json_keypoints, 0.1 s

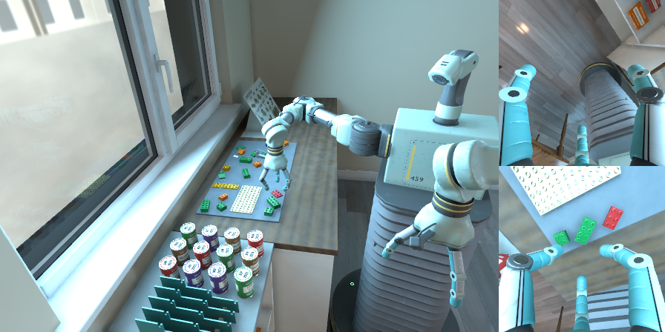R 98 -528 126, 0 0 -100, -74 67 0, 63, tips 0 -40 147, 34 20 147, -34 20 147. L 510 -15 320, 0 0 -100, 0 -100 0, 142, tips 0 82 147, 71 -41 147, -71 -41 147. Base. Camera 1050 -119 841, -75 -42 -51, -45 89 -7
{"right": {"points": [97.9, -528.8, 245.7, 128.9, -556.3, 125.6, 67.3, -500.2, 125.7], "thumb": [0.0, -40.4, 146.8], "index": [34.1, 19.6, 146.9], "middle": [-34.1, 19.7, 146.9]}, "left": {"points": [510.4, -15.4, 439.7, 510.2, -96.3, 319.6, 510.2, 65.8, 319.9], "thumb": [0.0, 82.0, 146.6], "index": [71.1, -41.0, 146.5], "middle": [-71.1, -41.1, 146.5]}, "base": [0.0, 0.0, 0.000]}

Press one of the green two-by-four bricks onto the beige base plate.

{"right": {"points": [70.0, -545.5, 226.3, 103.2, -570.5, 106.2, 37.0, -519.1, 106.4], "thumb": [0.0, -40.2, 146.8], "index": [34.5, 19.8, 147.0], "middle": [-34.6, 19.8, 147.0]}, "left": {"points": [510.5, -15.3, 439.6, 510.4, -96.3, 319.5, 510.4, 65.8, 319.7]}}
